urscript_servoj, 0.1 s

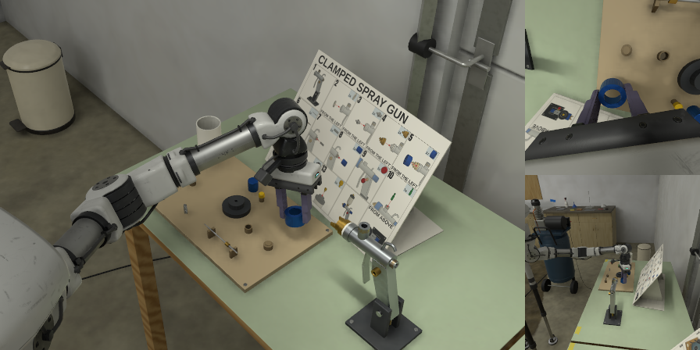R joints -26 74 66 68 -78 -104 -45, 850 -94 60, -10 -17 -98, -11 98 -16, 43. Torso joints 631. Base. Camera -17 -603 1030, 63 43 -65, 56 -83 -1
servoj([-0.4524, 1.2987, 1.1494, 1.1952, -1.3557, -1.8173, -0.7812])
rq_move(156)
set_torso([0.631])
set_base([0.000, 0.000, 0.0000])

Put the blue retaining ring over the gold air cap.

servoj([-0.4638, 1.2923, 1.0952, 1.1232, -1.5829, -1.8313, -1.0902])
rq_move(179)
set_base([0.000, 0.000, -0.0002])
